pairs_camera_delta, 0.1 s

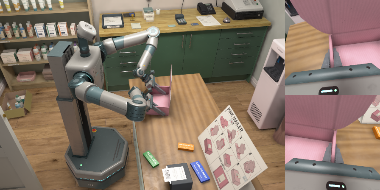R 146 126 1688, 76 54 35, -10 63 -77, 10. L 168 -20 1865, 76 55 35, -10 63 -77, 9. Base. Camera 1192, -1 -77 -63

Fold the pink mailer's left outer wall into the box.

R: position x=+1 y=+9 z=+7 rotation rx=-1.0 ry=+2.9 rz=-4.4 grip=-1 | L: position x=+0 y=+1 z=+0 rotation rx=+0.3 ry=-0.1 rz=+0.2 grip=-2 | base forward=+0 left=+0 turn_left=+0.0
